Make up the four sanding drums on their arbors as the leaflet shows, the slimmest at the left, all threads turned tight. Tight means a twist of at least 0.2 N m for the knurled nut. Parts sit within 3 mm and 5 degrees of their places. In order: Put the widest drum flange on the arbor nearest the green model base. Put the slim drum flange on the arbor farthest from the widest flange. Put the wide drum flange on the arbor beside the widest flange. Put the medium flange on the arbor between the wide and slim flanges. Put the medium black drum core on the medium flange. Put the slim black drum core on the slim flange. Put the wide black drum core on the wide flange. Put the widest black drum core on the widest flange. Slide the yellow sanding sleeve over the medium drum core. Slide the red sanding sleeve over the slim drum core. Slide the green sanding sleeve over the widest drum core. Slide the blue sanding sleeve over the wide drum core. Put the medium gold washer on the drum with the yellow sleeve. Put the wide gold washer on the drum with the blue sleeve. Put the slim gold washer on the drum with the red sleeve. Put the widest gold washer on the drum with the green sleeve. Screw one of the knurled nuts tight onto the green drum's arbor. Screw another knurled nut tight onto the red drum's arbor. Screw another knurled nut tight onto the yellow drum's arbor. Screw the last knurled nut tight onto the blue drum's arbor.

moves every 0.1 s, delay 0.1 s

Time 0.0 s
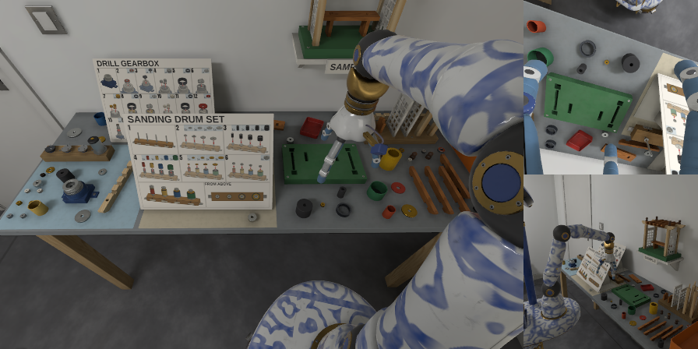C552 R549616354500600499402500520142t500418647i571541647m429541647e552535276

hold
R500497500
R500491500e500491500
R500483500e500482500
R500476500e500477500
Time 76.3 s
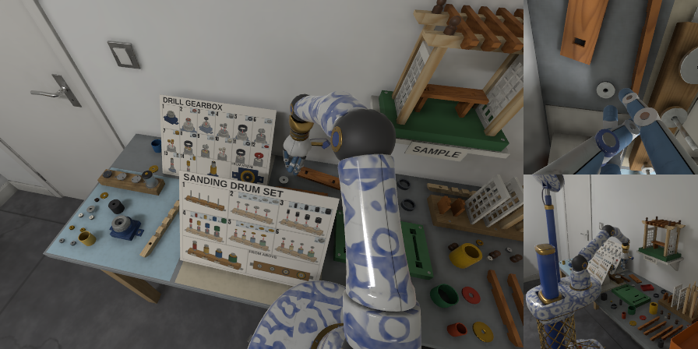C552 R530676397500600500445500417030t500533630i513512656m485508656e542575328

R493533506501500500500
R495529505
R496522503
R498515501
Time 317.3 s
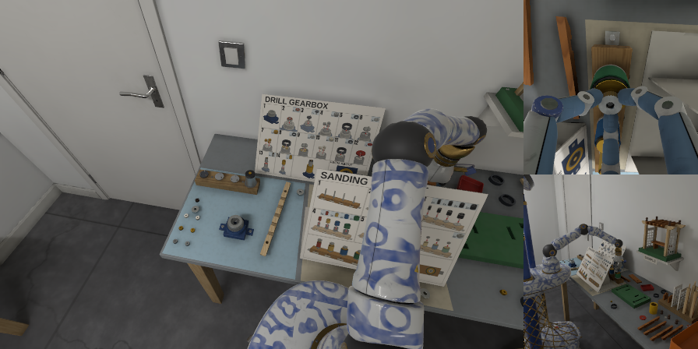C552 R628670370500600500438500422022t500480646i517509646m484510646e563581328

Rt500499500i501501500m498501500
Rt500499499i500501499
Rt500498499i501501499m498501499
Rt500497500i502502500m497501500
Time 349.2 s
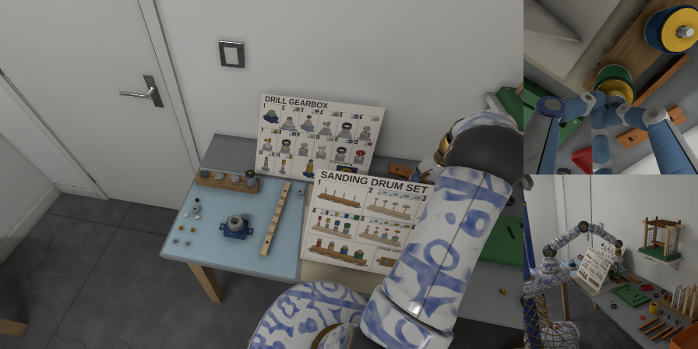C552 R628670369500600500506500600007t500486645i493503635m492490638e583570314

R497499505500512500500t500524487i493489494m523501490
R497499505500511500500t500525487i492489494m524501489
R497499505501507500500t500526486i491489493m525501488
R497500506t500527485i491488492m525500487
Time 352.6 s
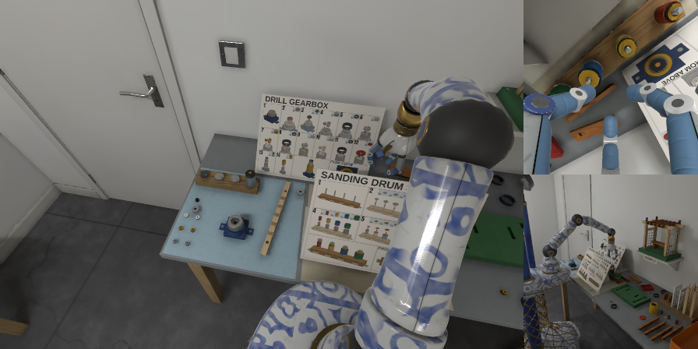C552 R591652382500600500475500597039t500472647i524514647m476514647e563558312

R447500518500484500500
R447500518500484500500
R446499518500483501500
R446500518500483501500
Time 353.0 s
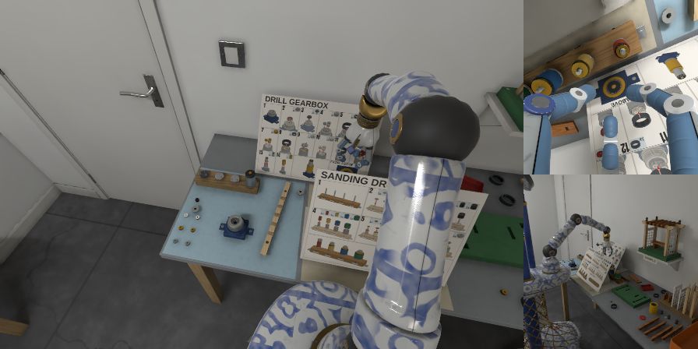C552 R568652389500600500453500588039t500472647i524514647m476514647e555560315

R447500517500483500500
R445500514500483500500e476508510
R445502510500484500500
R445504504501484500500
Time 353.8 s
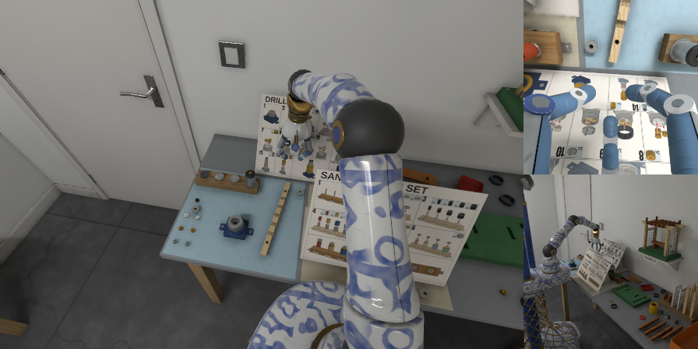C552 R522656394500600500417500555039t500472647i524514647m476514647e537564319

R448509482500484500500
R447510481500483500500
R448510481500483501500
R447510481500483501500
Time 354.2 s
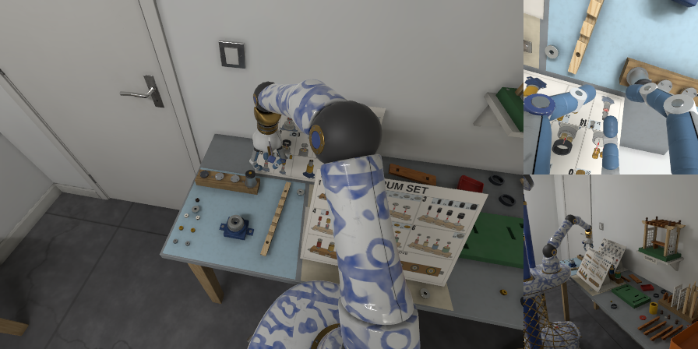C552 R500660386500600500406500534039t500472647i524514647m476514647e528564317

R447510481500483500500
R448510482500484500500
R448510482500484500500
R448510482500483501500
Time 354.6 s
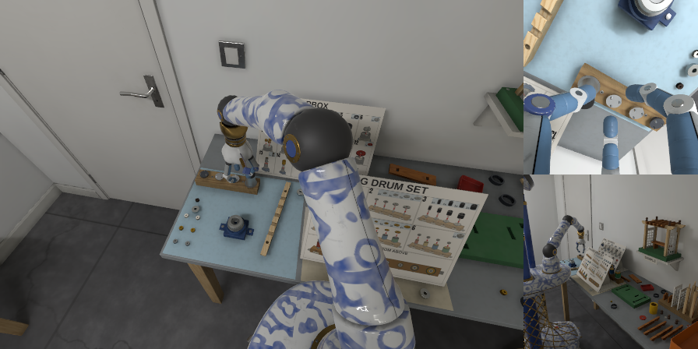C552 R478664378500600500400500510039t500472647i524514647m476514647e518568317

R448510481500483501500
R449510481500484500500
R449510482501484500500
R455509484501486500500
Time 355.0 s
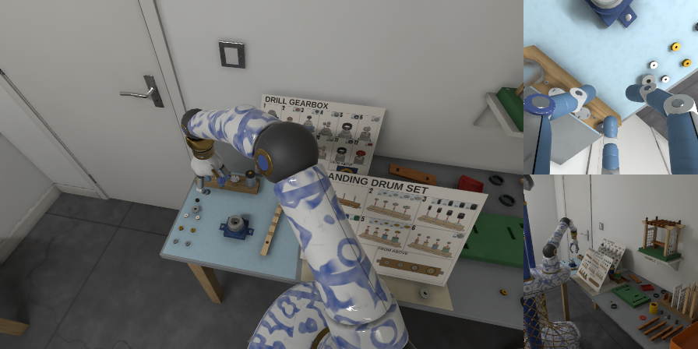C552 R456668370500600500401500485039t500472647i524514647m476514647e507575316

R466506488500489501500
R478504492500493501500
R491502497
R498500499
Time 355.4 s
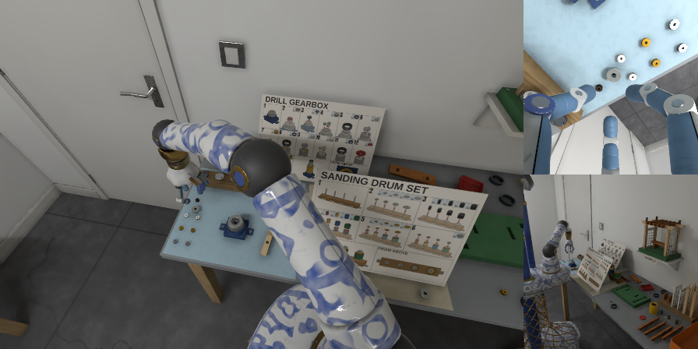C552 R443671365500600500404500471039t500472647i524514647m476514647e501580316

hold
hold
R501511500
R501524499
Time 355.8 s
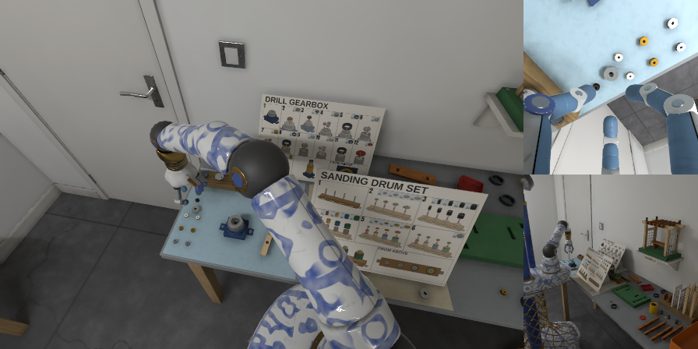C552 R443671365500600500404500471039t500472647i524514647m476514647e501580316

R501535499
R500539500
R500536500
R500528500
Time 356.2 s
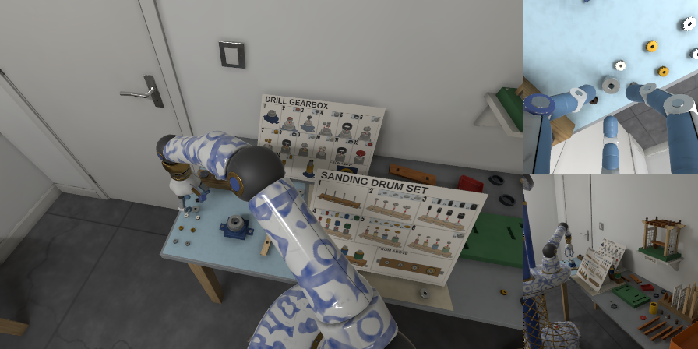C552 R444686365500600500404500472039t500472647i524514647m476514647e499588318

R500519499
R500512500
R500506500
hold
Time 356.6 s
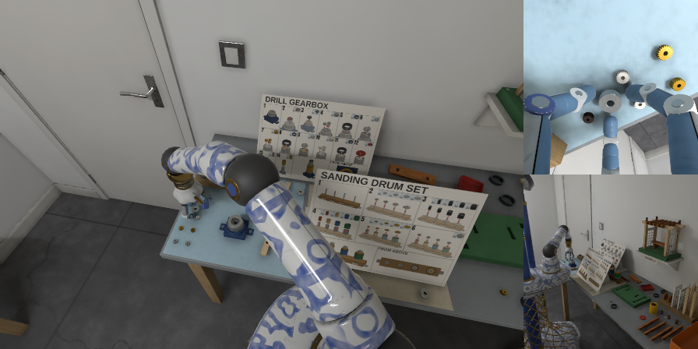C552 R444694365500600500404500472039t500472647i524514647m476514647e498592319

hold
hold
R500500500t500506500i495497500m505497500
hold
Rt500506500i495497500m505497500
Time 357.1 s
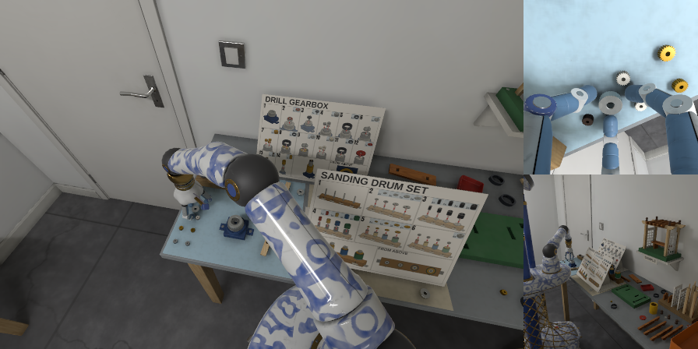C552 R443694365500600500404500472032t500477647i521512647m479512647e498592319

Rt500506500i495497500m505497500
Rt500505500i495497500m505497500
Rt500506500i495497500m505497500
Rt500505498i493496497m507496497
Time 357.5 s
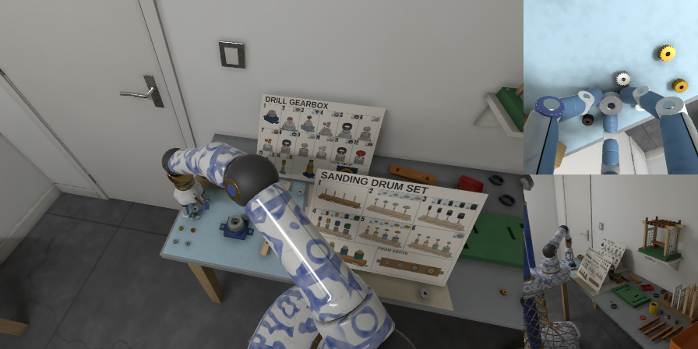C552 R443694365500600500404500472024t500481648i517510648m482510648e498592319

Rt500514492i482490489m518490489
Rt500522487i473484481m527485481
Rt500523486i471484479m529484479
R500494500
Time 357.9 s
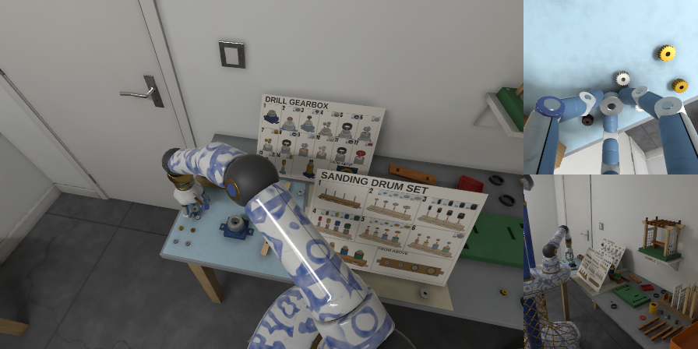C552 R443694365500600500404500472020t500483646i516509647m484509647e498592319

R500486500t500521488
R501473500500499500500
R501460500
R505453500500496500500
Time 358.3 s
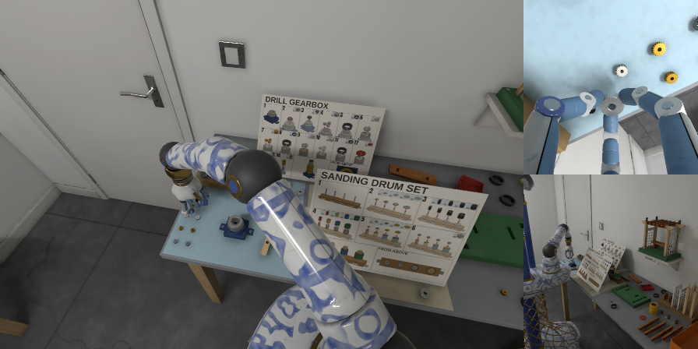C552 R444684365500600500404500471020t500483646i516509647m484509647e500585318

R513451502500492500500
R525457505499490500500
R537466507499489500500
R546476509499488499500
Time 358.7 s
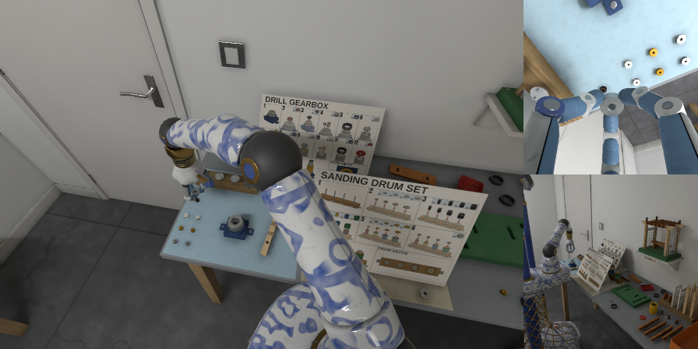C552 R453666367499600500409499458020t500483646i516509647m484509647e510572316

R551484510500488499500
R552490510500488499500
R554493510500488499500
R554494511499488499500
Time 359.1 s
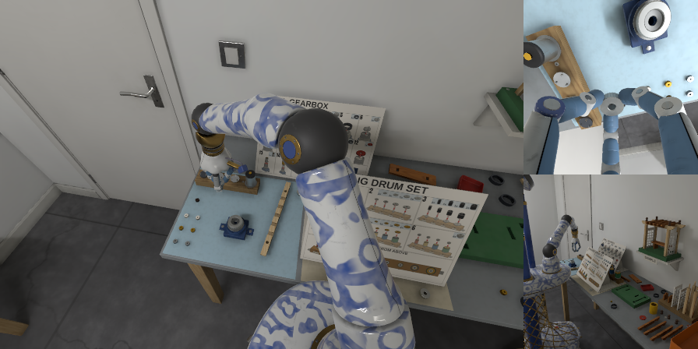C552 R475661371499600501418500443020t500483646i516509647m484509647e524563316

R554495511499488499500
R554495510499488500500
R554495510500488500500
R554495510500489499500
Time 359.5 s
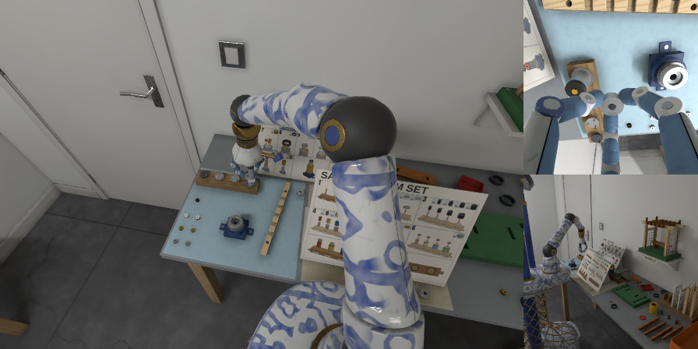C552 R497659376499600500429499429020t500483646i516509647m484509647e538559315

R553495511500489499500
R554496510500488499500
R554496509500488499500
R554497507500489500500e524498496
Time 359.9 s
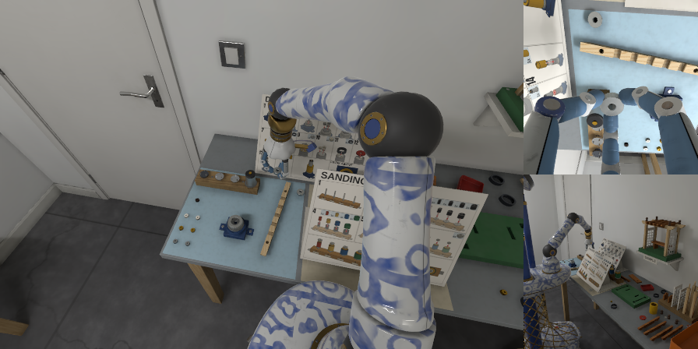C552 R520657380500600500443500418020t500483646i516509647m484509647e550557314

R555498506500489500500
R555500504500488499500
R555501502500488499500
R555503500500488499500
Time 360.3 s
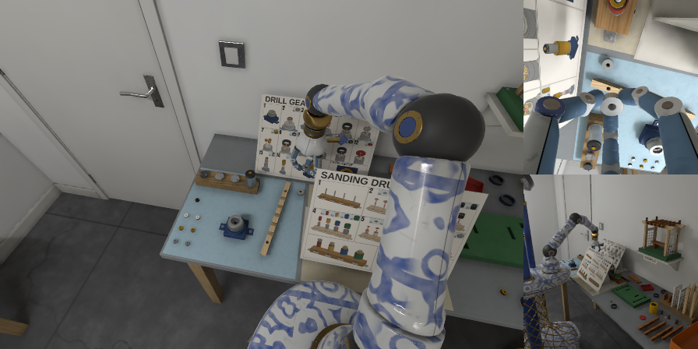C552 R543657382499600500457500410020t500483646i516509647m484509647e561557312

R554504499500489499500
R546503498500490500500
R536502498500492500500
R522502499500495499500
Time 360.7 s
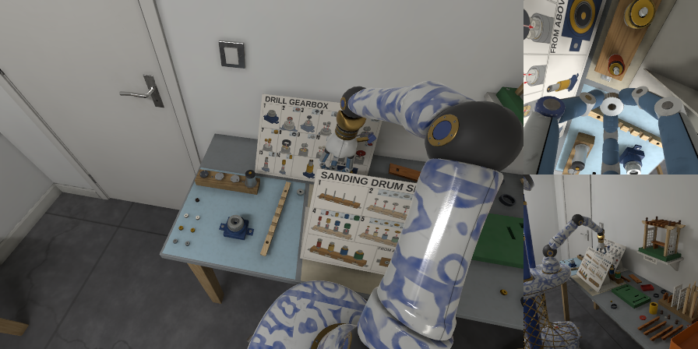C552 R562658382499600500471500404020t500483646i516509647m484509647e570558310

R509501500
hold
Rt500520489i471484478
hold
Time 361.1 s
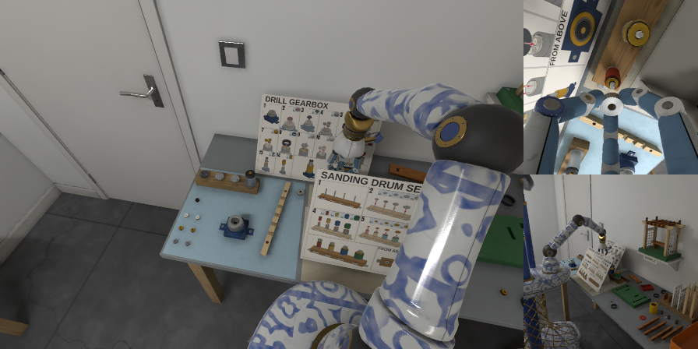C552 R565658382500600500473500404020t500483646i516509646m484509647e571559310

R500503499500498500500
R499508499500495501500
R498515499500494501500
R499519499500494500500
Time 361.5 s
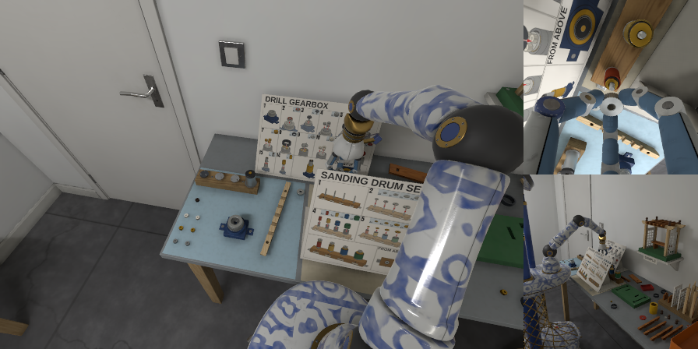C552 R564662382499600500478500402020t500483646i516509646m484509647e572560311

R499519499500496500500
R499514500500498500500
R500510499
R500508500i471485479m529485479
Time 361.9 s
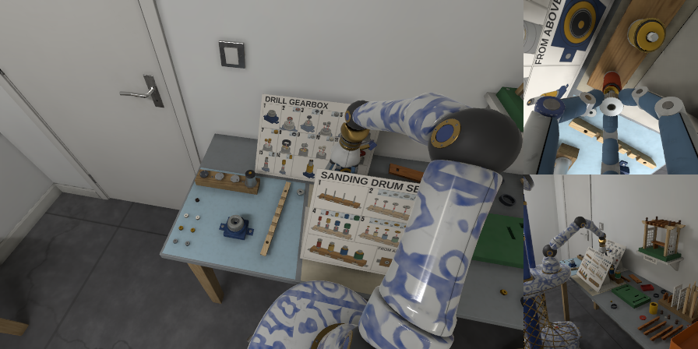C552 R564668381499600500482500402020t500483646i516509646m484509647e573563313

R500505500
R500502500
hold
hold
R500500500500525500500
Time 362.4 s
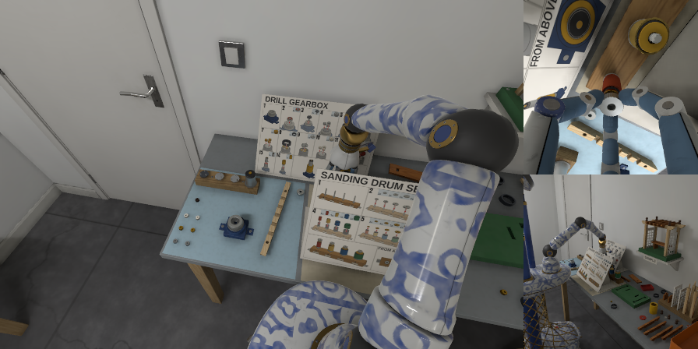C552 R564670382499600500482500402020t500483646i516510646m484509646e573563313

R500500499500549500500
R500500499500559500500
R500500499500561500500
R500500499500562500500
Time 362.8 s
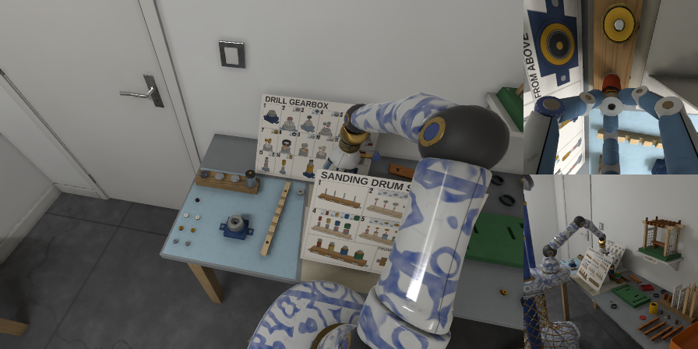C552 R564670381499600500425500434020t500483646i516509646m484509646e567561314

R499500499500561500500
R499500499500561500500
R499500499500561501500
R499500499500561501500
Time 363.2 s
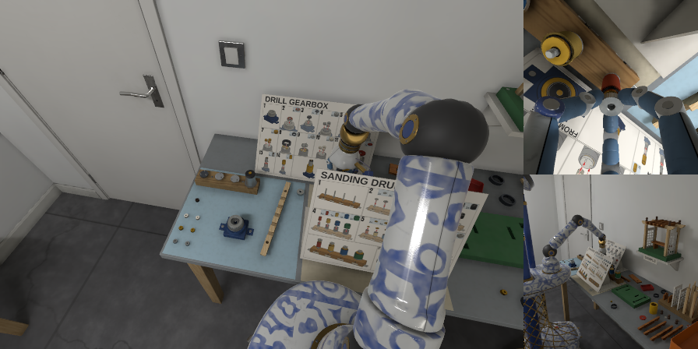C552 R564670381500600500401500517020t500483646i516509646m484509646e560560315

R499500499500561500500e479500504
R499500499499560500500
R498500499500560501500
R498501499500561501500
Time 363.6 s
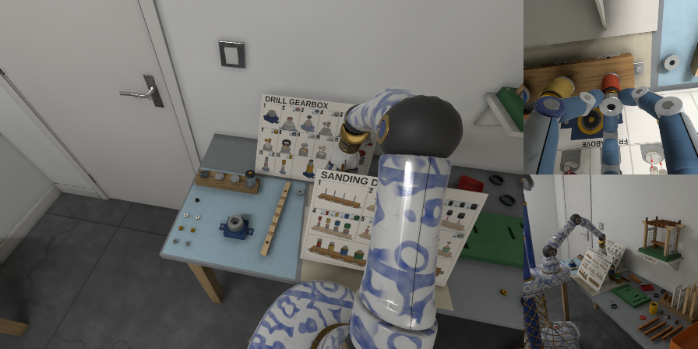C552 R564670381499600500452500588020t500483646i516509646m484509646e552560316

R498501499500561500500
R498500500499562500500
R498501500500561501500
R498501500500560501500
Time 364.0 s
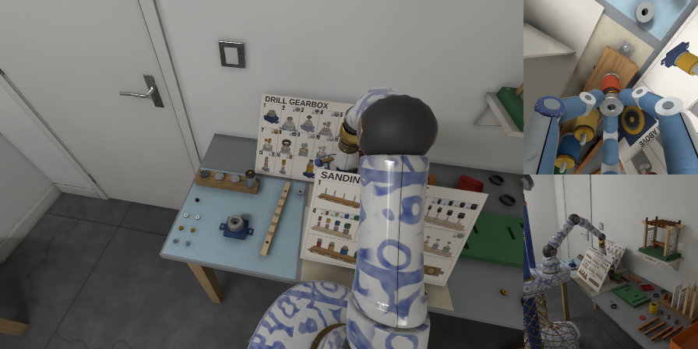C552 R564670381500600500538500593020t500483646i515509646m483509646e545561317

R498501500500561500500
R498501500500561500500
R498501500500561500500e479507504
R498501500500560501500
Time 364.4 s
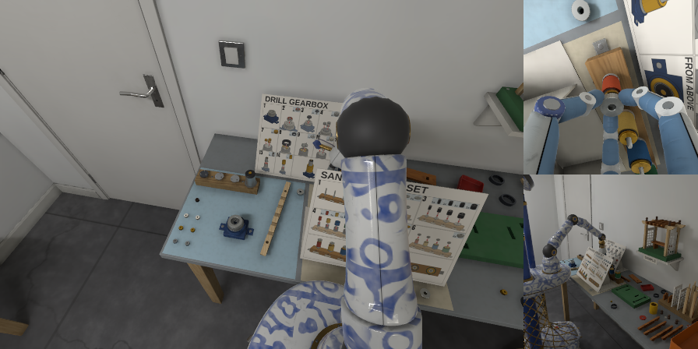C552 R564670381500600500596500529020t500483646i516510646m484509646e537563318

R498501500500561501500
R499501500500561500500
R499501500499561500500
R499501500500560500500
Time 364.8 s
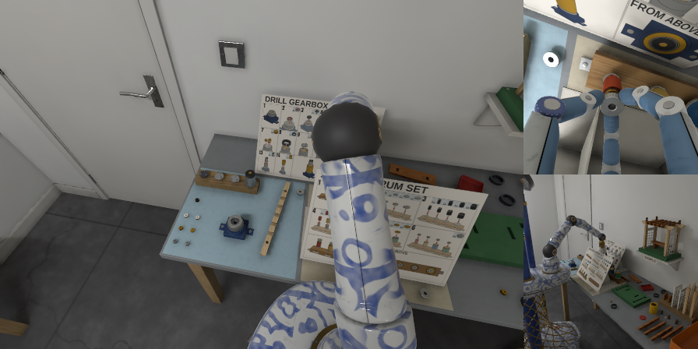C552 R564670381500600500583500444020t500484646i517509646m485510646e530566320

R499501500500561500500
R499501499500561500500t500519490i469486479e482513505
R499501499500557501500
R499501499500536501500
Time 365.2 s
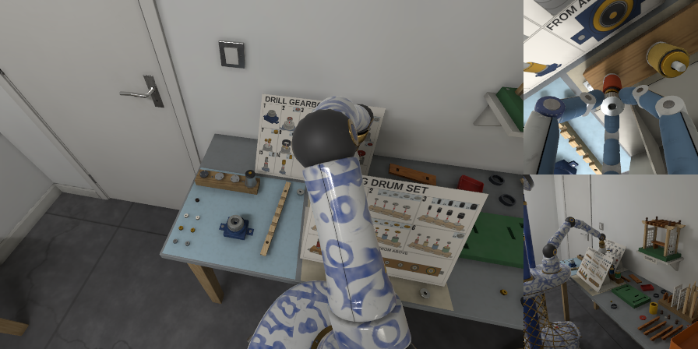C552 R564670382500600500509500400020t500483646i517509646m485510646e523571321

R499501499499513500500
Ri469487479m527484481
hold
Rt500515493i476489486m521487487
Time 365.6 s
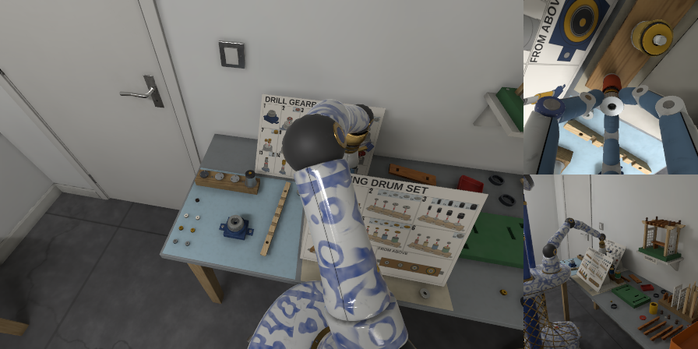C552 R564670382500600500487500401020t500483646i517509646m485510646e522572322

Rt500505498i491496497m508495497
Rt500499500i501500500m500501500
Ri501501500m499501500
Rt500499499i501501499m499501499
Rt500498499i501501499m498501499
Rt500495500i502503500m496502500
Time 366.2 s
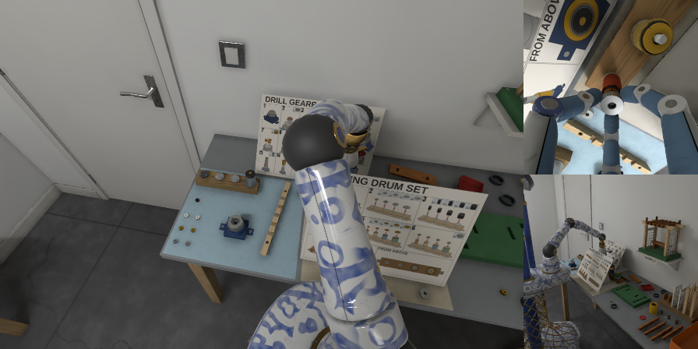C552 R564670381500600500487500401025t500480646i520510646m484511646e522572322

Rt500494500i503503500m496502501
Rt500496500i502503500m496501501
R500500500t500499500i501501500
R500500500500496500500
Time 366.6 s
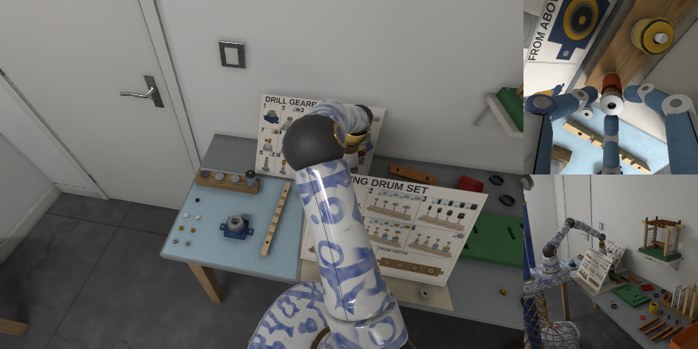C552 R564671381500600500488500401035t500474646i523513646m479512646e522572322

R500500500500476500500
R501499499500453500500
R501499499500441500500i499500500
R501499500500440500500
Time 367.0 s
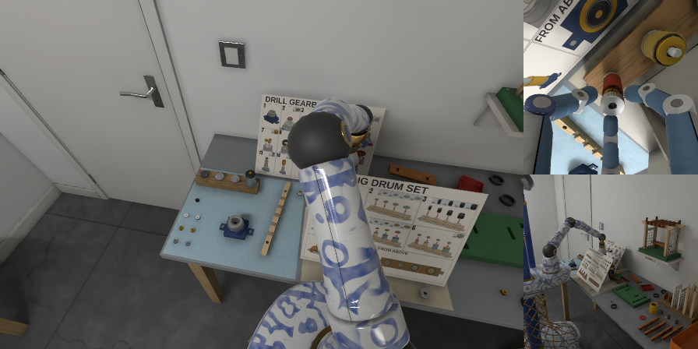C552 R564670381500600500533500405035t500475646i523513646m479512646e527569321

R501499500500439500500
R500499500500438500500e515492497
R500499500500439500500
R500499500500440500500
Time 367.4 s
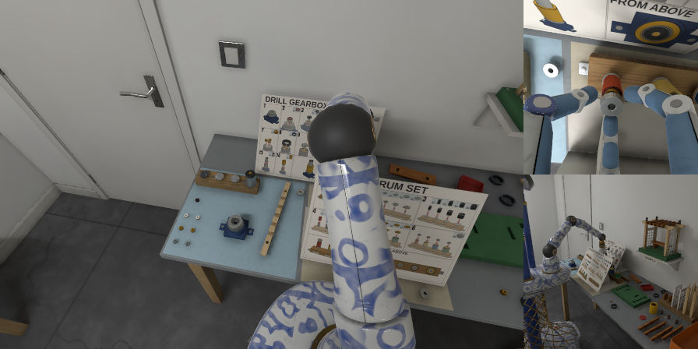C552 R564670381500600500594500466034t500475646i522513646m479512646e533565319

R501499500500439500500
R501499499500439500500
R500499500500439500500
R500499500500439500500
